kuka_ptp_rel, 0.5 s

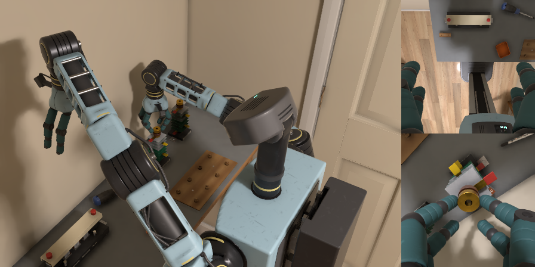R joints 69 32 -44 51 52 -102 -46, 613 -360 159, 3 -2 -100, 61 79 0, 23, tips 18 -19 132, 19 21 131, -19 20 131, -19 -20 131. L joints 144 2 -138 40 -26 111 -65, 505 119 514, 0 0 -100, 0 -100 0, 112, tips 19 66 131, 19 -66 131, -19 -66 131, -19 66 131. Torso joints 706. Base. Camera -214 786 1302, 38 -67 -64, -86 -51 3

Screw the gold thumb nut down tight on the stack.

R: PTP_REL {A1 -4.66, A2 -0.67, A3 8.68, A4 4.30, A5 -6.56, A6 -5.79, A7 58.53}
R: GRIP(5.9)
R: SET_thumb({thumb_x -0.1, thumb_y 8.1, thumb_z -3.4})
R: SET_index({index_x 0.0, index_y -12.6, index_z -5.2})
R: SET_middle({middle_x 0.0, middle_y -12.8, middle_z -5.0})
R: SET_ring({ring_x 0.0, ring_y 12.8, ring_z -5.0})
